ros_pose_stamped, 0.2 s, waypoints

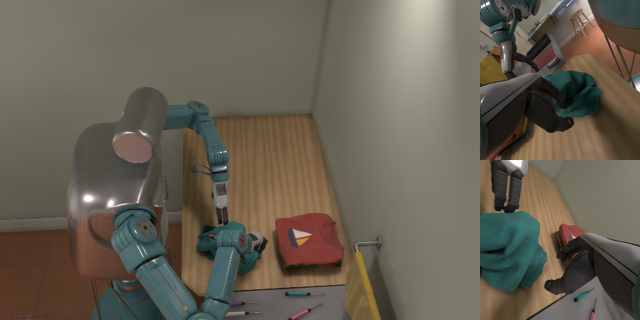R 422 -150 867, 0 0 -100, 78 62 0, 52, tips 15 13 124, 21 80 125, 4 81 125. L 342 39 852, 1 0 -100, -9 100 0, 40, tips 15 -20 124, 21 -74 125, 4 -75 125. Base. Camera 241 -1049 2220, 11 70 -71, 99 -14 2
right_pose: {position: {x: 0.4222, y: -0.1504, z: 0.8673}, orientation: {x: 0.436, y: 0.900, z: 0.001, w: 0.001}}
right_gripper: {position: 0.0524}
right_thumb: {thumb_x: 0.0153, thumb_y: 0.0133, thumb_z: 0.1243}
right_index: {index_x: 0.0214, index_y: 0.0805, index_z: 0.1252}
right_middle: {middle_x: 0.0044, middle_y: 0.0808, middle_z: 0.1255}
left_pose: {position: {x: 0.3417, y: 0.0393, z: 0.8518}, orientation: {x: -0.046, y: 0.999, z: -0.002, w: 0.003}}
left_gripper: {position: 0.0399}
left_thumb: {thumb_x: 0.0153, thumb_y: -0.0195, thumb_z: 0.1240}
left_index: {index_x: 0.0208, index_y: -0.0741, index_z: 0.1252}
left_middle: {middle_x: 0.0043, middle_y: -0.0747, middle_z: 0.1253}
base: {forward: 0.0000, left: 0.0000, turn_left: 0.000}

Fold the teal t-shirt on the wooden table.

right_pose: {position: {x: 0.4216, y: -0.1490, z: 0.8613}, orientation: {x: 0.434, y: 0.901, z: 0.001, w: 0.001}}
right_gripper: {position: 0.0528}
right_thumb: {thumb_x: 0.0153, thumb_y: 0.0128, thumb_z: 0.1242}
right_index: {index_x: 0.0214, index_y: 0.0807, index_z: 0.1252}
right_middle: {middle_x: 0.0043, middle_y: 0.0802, middle_z: 0.1254}
left_pose: {position: {x: 0.3391, y: 0.0378, z: 0.8473}, orientation: {x: -0.047, y: 0.999, z: -0.002, w: 0.003}}
left_gripper: {position: 0.0401}
left_thumb: {thumb_x: 0.0152, thumb_y: -0.0197, thumb_z: 0.1240}
left_index: {index_x: 0.0207, index_y: -0.0738, index_z: 0.1251}
left_middle: {middle_x: 0.0043, middle_y: -0.0749, middle_z: 0.1250}
base: {forward: 0.0000, left: 0.0001, turn_left: 0.000}
